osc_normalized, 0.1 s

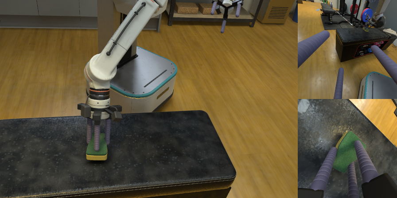R 428 -765 511, 26 -35 -90, 55 -71 44, 52. L 474 63 710, 31 -92 -25, -84 -39 38, 116. Camera 856 -1197 1207, -39 67 -63, 81 57 10

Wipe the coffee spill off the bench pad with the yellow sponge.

[0.000, 0.000, 0.000, 0.000, 0.000, 0.000, 0.14, 0.000, 0.000, 0.000, 0.000, 0.000, 0.000, -1.00]
